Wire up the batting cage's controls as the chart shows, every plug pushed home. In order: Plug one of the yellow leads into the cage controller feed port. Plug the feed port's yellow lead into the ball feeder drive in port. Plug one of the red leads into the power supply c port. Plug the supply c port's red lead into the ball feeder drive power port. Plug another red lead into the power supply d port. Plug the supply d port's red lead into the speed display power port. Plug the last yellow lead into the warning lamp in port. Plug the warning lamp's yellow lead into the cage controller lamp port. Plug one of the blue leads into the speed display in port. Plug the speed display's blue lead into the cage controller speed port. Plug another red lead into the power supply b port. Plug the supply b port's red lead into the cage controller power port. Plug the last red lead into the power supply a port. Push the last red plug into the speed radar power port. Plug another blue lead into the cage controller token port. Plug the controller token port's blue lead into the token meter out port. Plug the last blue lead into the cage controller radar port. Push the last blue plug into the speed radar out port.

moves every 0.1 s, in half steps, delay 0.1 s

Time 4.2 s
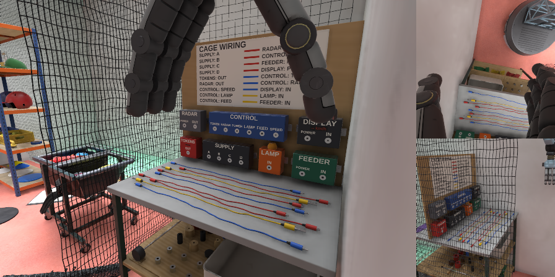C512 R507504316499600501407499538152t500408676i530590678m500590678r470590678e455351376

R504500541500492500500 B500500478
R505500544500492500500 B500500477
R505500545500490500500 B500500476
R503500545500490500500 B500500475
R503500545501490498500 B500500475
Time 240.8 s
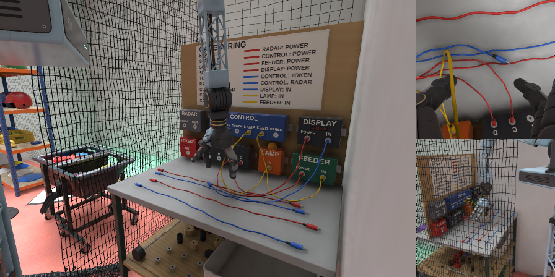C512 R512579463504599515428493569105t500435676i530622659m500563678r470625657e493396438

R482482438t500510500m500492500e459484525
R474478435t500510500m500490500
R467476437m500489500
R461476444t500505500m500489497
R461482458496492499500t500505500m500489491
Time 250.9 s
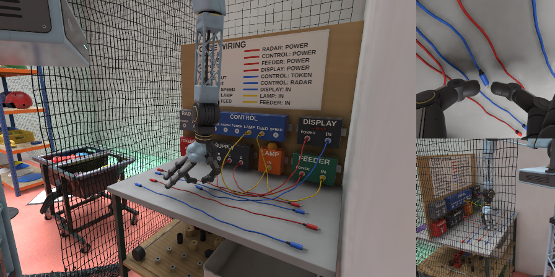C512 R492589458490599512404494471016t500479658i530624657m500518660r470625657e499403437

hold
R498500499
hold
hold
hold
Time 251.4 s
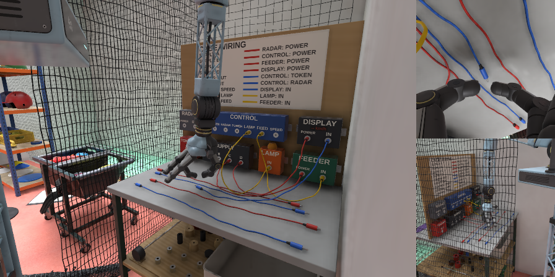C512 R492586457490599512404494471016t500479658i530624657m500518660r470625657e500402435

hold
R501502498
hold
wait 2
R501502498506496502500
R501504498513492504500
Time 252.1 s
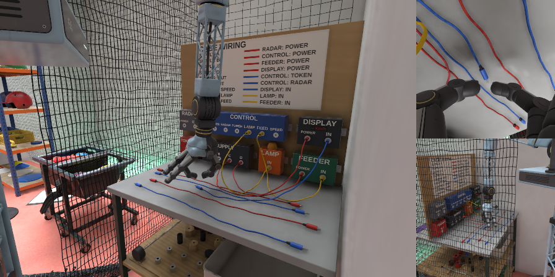C512 R492586457490599512404493471016t500479658i530624657m500518660r470625657e500402435

R501508496519486506500
R501510496521484507500
R504514493518480508500
R506516494515478507500
R506516494507476504500
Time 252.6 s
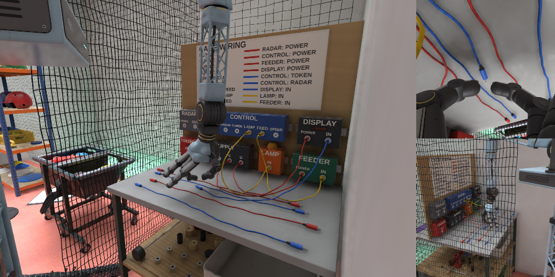C512 R492588457481595525410494457016t500479658i530624657m500518660r470625657e506407431

R503516497498474499500
R504514499490476493500
R503514499483478488500
R503512499481482488500
R500510500483486488500
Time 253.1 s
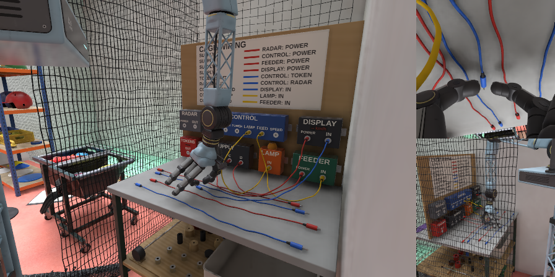C512 R493592456480597515421493439016t500479658i530624657m500518660r470625657e500410438

R503514499488490490500
R503518499492494491500
R503526497
R500528500
R500520500
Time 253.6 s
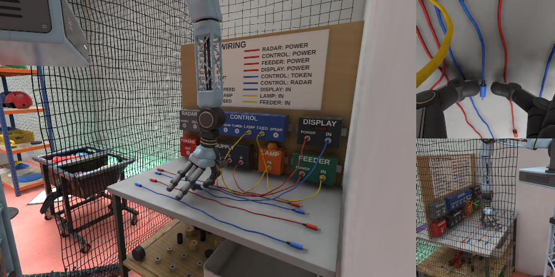C512 R494597455486599506424494435016t500479658i530624657m500518660r470625657e492413445

R500508500500500500500
hold
Rt500499502
Rt500500502m500499500
Rt500503501m500495500
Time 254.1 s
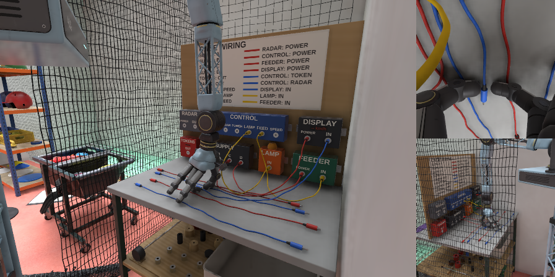C512 R495599455487599506424494435015t500480656i530624657m500518660r470625657e494415445

hold
Rt500503501m500495500
Rt500503501m500495500
Rt500503501m500495500
Rt500503501m500495500
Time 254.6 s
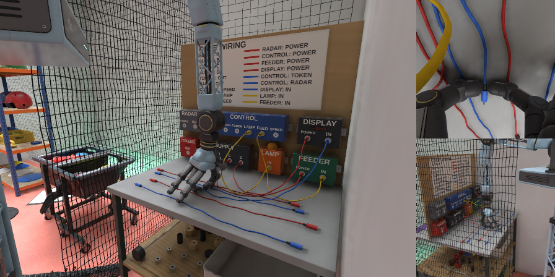C512 R495599456487599507424494435006t500483657i530624657m500512660r470625657e494414445

Rt500499501m500499500
Rt500503499i500498502m500494497r500497502
Rt500508496i500493505m500487492r500494505
R497502495t500511494i500493506m500482488r500492506
R501484484i500492506m500483489r500492506
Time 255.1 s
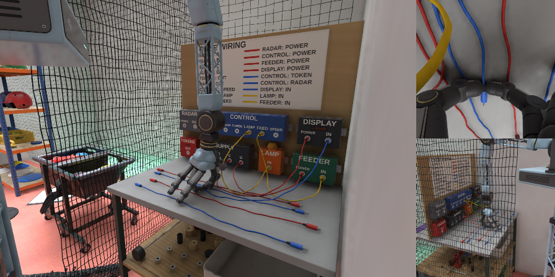C512 R495599456487599507424494435000t500485657i530619661m500508659r470621660e493414445

R508464473t500510495i500492506m500486492r500492506
R514446469t500508497i500492506m500489495r500492505
R513438466t500505498i500492505m500493497r500492505
R505436472501508504500t500503499i500493504m500496498r500493504
R497436476504518508500i500497502m500496498r500497502e512438462
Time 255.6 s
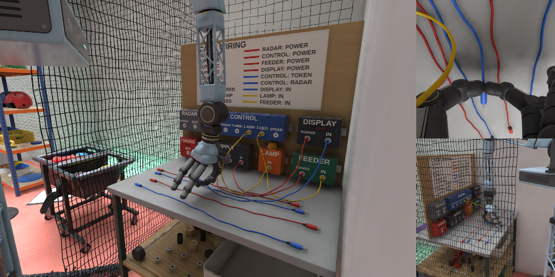C512 R497589450487599506424494435000t500485658i530609669m500507659r470609668e495405441

R485428483506528508500t500504498m500495498e521430446
R473416485507534511500i500502499r500502500e520420435
R463408491507536511500t500504498m500494497e509414438
R463404492510536509500t500505498i500502498m500493496e498412441
R480400496510536509500m500492496
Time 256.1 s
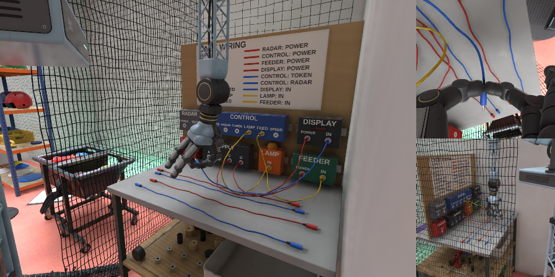C512 R491566446482597516410491458000t500486658i530607670m500507660r470608669e498381424

R505402497508538509500t500506497i500501499m500491495
R545420504506538508500m500490494
R581444509504538508500t500507496i500499501m500489493r500499500
R607468513502536507500
R613482515500534506500t500508496i500497502m500488493r500498501
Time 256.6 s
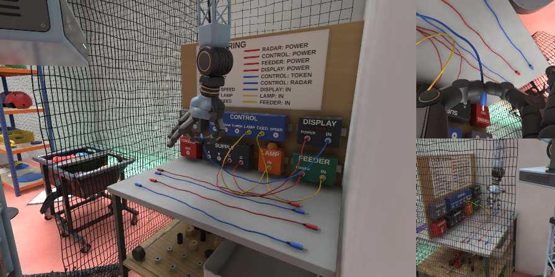C512 R501546447484595528401487490000t500486658i530608669m500507660r470607670e496366413

R612488516496534505500i500497502m500487492r500498501
R613488515494534505500t500509495i500496502m500486491r500497502
R613488515492534504500
R615488515491532503500i500497502m500485490r500496502
R612492525488530505500t500510494i500497501m500484490r500496502
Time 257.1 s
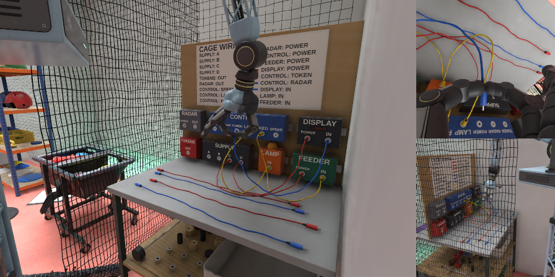C512 R530543451488595528404482520000t500486658i530603672m500507660r470604672e493371421

R607502534487530507500i500496502m500483489r500496502
R597516551487530507500
R586528565487528507500t500511493i500497502m500482488r500497502
R567536567490518505500t500512493i500497502m500481488r500496502
R552538560496510501500
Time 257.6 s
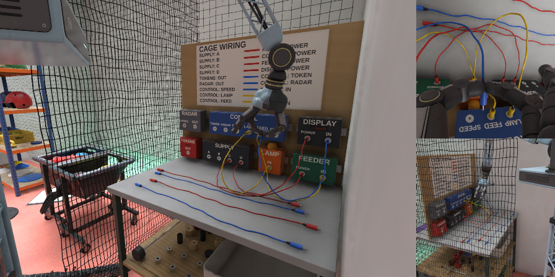C512 R555546463487597520413479545000t500486658i530599675m500507660r470599674e492391437

R537538547i500497501r500497501
R527534536
R512522523503500499500
R503508509i500499500m500482488r500499501
Rt500508495i500498501m500487492r500498501
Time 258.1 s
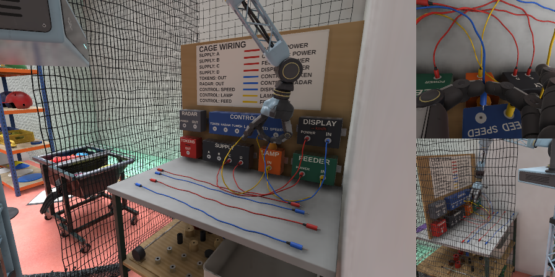C512 R562554473487597519414479547000t500486658i530595676m500507661r470595676e494402440

Rt500506496m500490494
Ri500507497r500509496
Ri500512494r500512494
Ri500512494r500511494
Ri500511493r500511493
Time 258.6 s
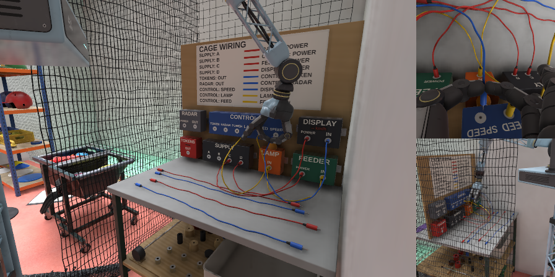C512 R562554473488597520414480547000t500486658i530600674m500507661r470600674e494401440

Ri500511493r500511493
Ri500511493r500511493
Ri500511492r500511493
Ri500509493r500511492
hold
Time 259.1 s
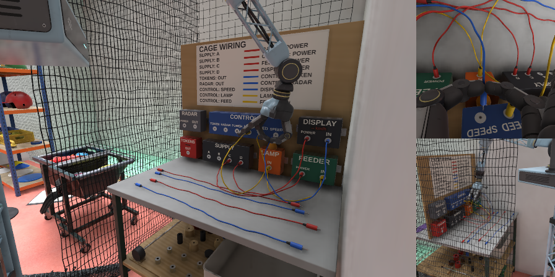C512 R562554473488597520414480547000t500486658i530619662m500507661r470612666e494401440

hold
R512496510
R522492517
R519496519
R511502512
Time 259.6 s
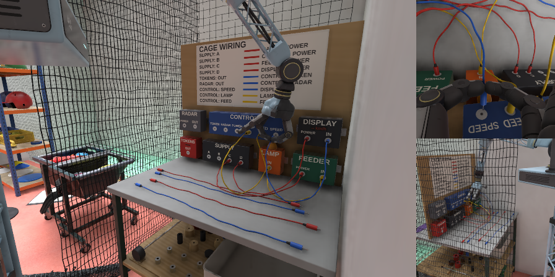C512 R564553475488597520414479547000t500486658i530623659m500507661r470620660e494403441

R505504510
R504502508
R503498503
R502490501
R502484501
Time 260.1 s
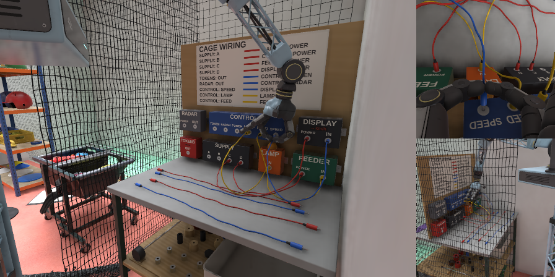C512 R566553477488597520414479547000t500486658i530623659m500507661r470620660e495405441

R503482503e502486492
R505482504e502488492
R506484506i500504496r500505496
R505490510
R507496513r500505496
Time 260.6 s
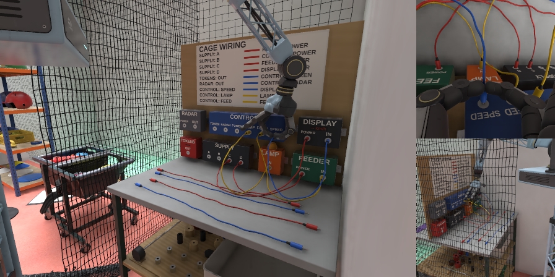C512 R567550477488597520414479547000t500486658i530623658m500508661r470622659e495403440

R505498510i500504496
hold
hold
R503496505
hold
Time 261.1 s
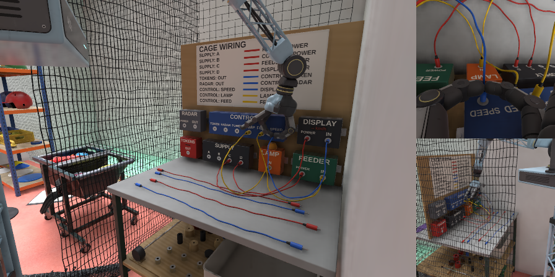C512 R567550478487597520414479547000t500486659i530624657m500507661r470627655e495403441

hold
hold
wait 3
R504496508
R507496511
R510496516
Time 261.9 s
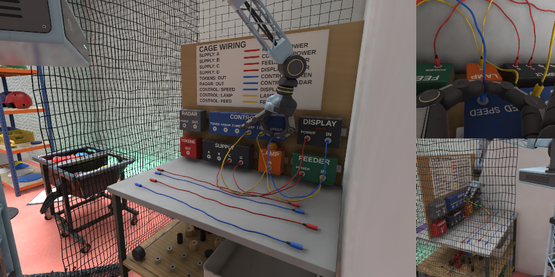C512 R567550479487597520414479547000t500486659i530624657m500507661r470627655e495404441

R509496518
R509496518i500504496r500501499
R510496516t500505497
R506496508
R501498503
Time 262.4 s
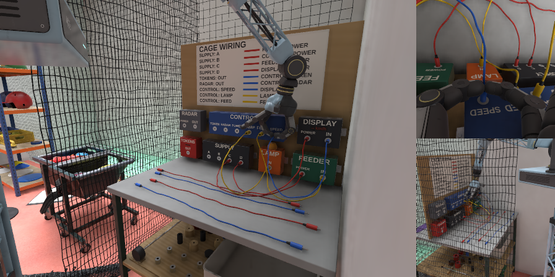C512 R567550479487597519415479548000t500486659i530625656m500508661r470627655e495405441

R500498500i500503497
hold
hold
R500498500t500502499i500499501m500503499r500498502
R497498495t500499499m500508499
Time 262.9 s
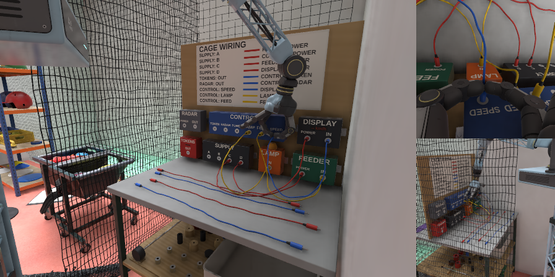C512 R567550479488597520414479547000t500485659i530627655m500507661r470627655e494404441

R492494485t500495499m500512499r500498502
R487488475i500499501m500509500
R482476465m500503500
R476468457t500499500
R469458446500494500500
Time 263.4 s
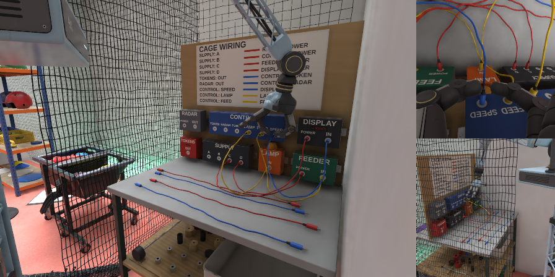C512 R564547473488597520414480547014t500481658i530625657m500518660r470625657e494399439

R458456441500486500500m500499500
R437466449498478499500
R415484465498472499500
R399508489499468497500e469460499
R392524502499466497500e471474506
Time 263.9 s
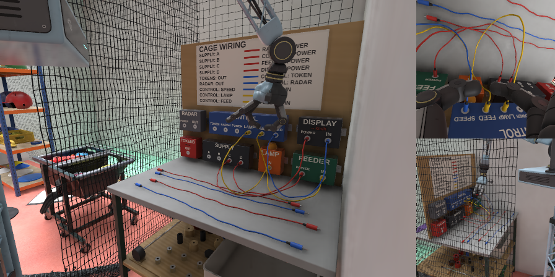C512 R546540461486597518406481529012t500481658i530625657m500517660r470625657e487380434

R390532509498464499500e469484513
R391532512499464497500
R391532512499466497500
R389532511499466497500
R391532512501466498500
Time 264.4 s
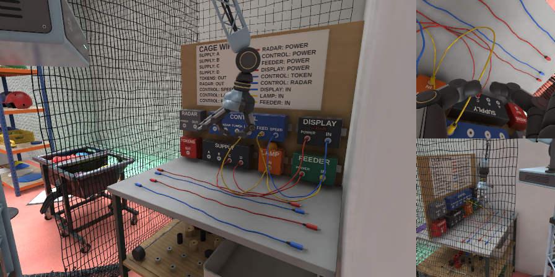C512 R518548463484598512401484499012t500481658i530625657m500517660r470625657e478377438

R393532514501466498500
R393534519501466498500
R393534527501466498500e476508522
R396534538501466498500
R403534547503466499500
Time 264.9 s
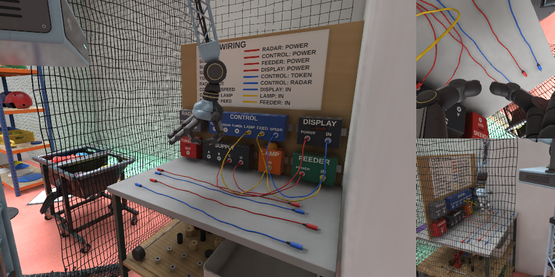C512 R490557469484598508406487469012t500481658i530625657m500517660r470625657e471378444

R407534557503464499500
R413532565503466497500
R415534570501466496500
R416534572503466497500
R418534575503466499500
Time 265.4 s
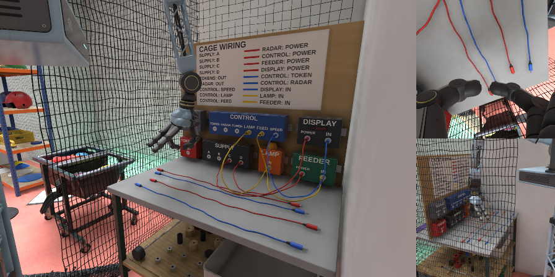C512 R470565484484599505418489444012t500481658i530625657m500517660r470625657e460385453

R420532573503466499500e435540538
R418532573503466499500
R421534572505466497500
R432544563505468497500
R447556548504472499500
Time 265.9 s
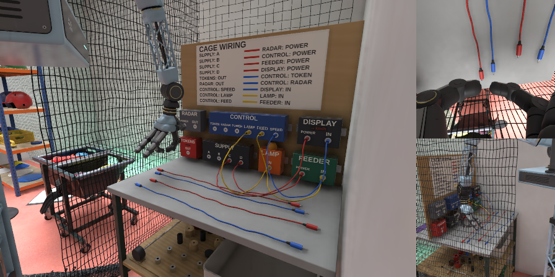C512 R449574502484599502439492421012t500481658i530625657m500517660r470625657e441396464

R471560526503482499500
R491554510
R500530500
R501510498
hold
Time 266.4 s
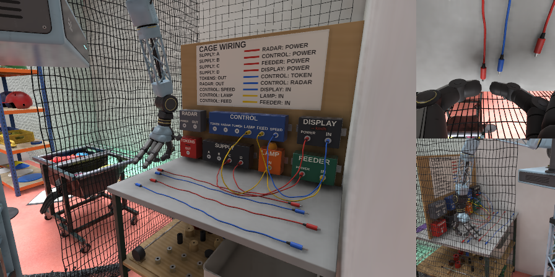C512 R443586507485599501448493415012t500481658i530625657m500517660r470625657e436409469

hold
R505506497500494500500t500498500m500502500
R508516494500484500500
R511524493502478501500t500498500
R511526493502476501500
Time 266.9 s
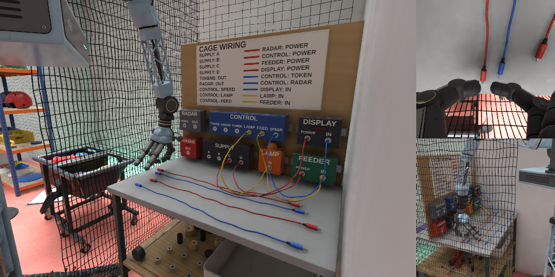C512 R444588506485599500456494410016t500480658i530625657m500518660r470625657e438411469

R511526491500474500500
R509524492500476500500e500526506
R506524495500484500500e496526507
R504526495500490500500e498526506
R503528497
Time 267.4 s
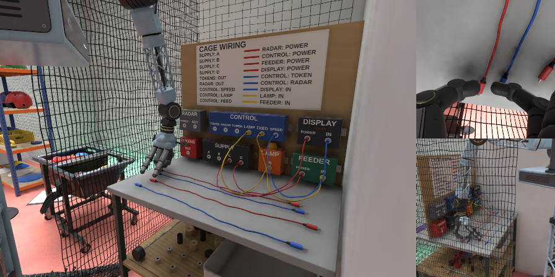C512 R446595505485599498472493404016t500479658i530625657m500519660r470625657e439418470

R503528499
R500518500
hold
Rm500502502
Rm500503503
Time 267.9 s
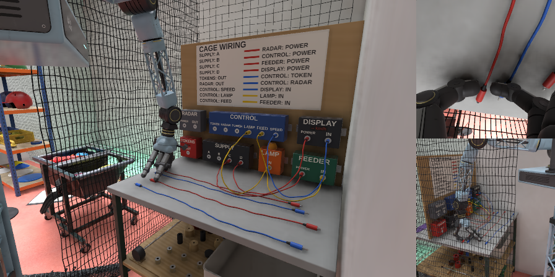C512 R447598505485599497473493404015t500479658i530625657m500517658r470625657e439421471

Rt500502500m500502503
Rt500505500m500498502
Rt500505500m500497502
R498508499t500505500
Rt500504500m500497501
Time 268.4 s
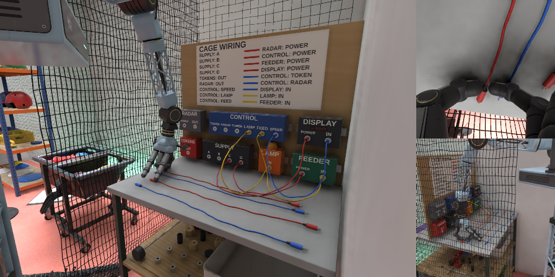C512 R447598505485599497473493404007t500484658i530625657m500514659r470625657e439421471

Rt500504500m500497501
Rt500504500m500497502
Rt500504500
Rt500504500m500497501
Rt500501499m500498499
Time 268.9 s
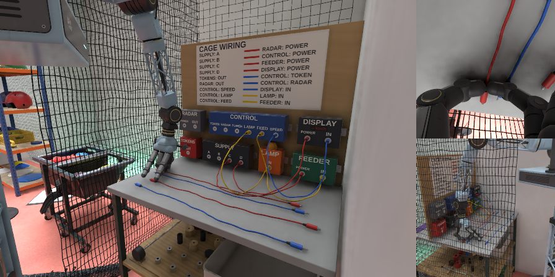C512 R447598504484599497473492404000t500488658i530625657m500511660r470625657e439421471

Rt500504496i500497503m500491495r500496503
Rt500508493i500493506m500485490r500493506
R498506499t500510493i500491508m500483490r500493506
R506488494i500492506r500492506
R516466488i500491507r500492506
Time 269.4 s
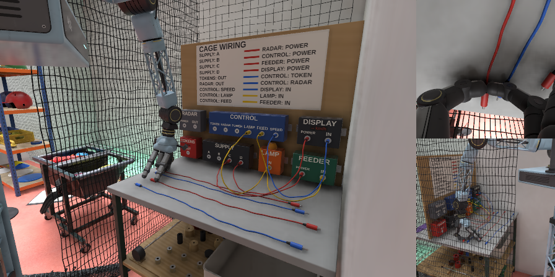C512 R447598504484599496473492404000t500489657i530620661m500511658r470618663e439421471

R526446485t500510494i500491507r500492506
R525434481502502501500t500507496i500496503m500487493r500492505
R519428481500506500500t500504498i500498501m500492497r500492505
R509422480500510500500r500494504
R494408479501514498500t500506497m500490495r500494504
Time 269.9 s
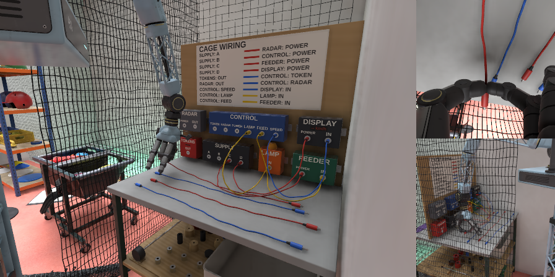C512 R452583500485599498470494405000t500489657i530607671m500510659r470606671e442407467

R484396476499516497500t500505497i500497502m500492495r500496502e472400468
R478390476499518497500t500506497i500496502m500490495r500499500e461396463
R478388476498520499500t500508496m500488494r500500499
R478388476498520499500t500509495m500487492r500498501
R476388478498518499500t500510494i500496502m500485491r500496502
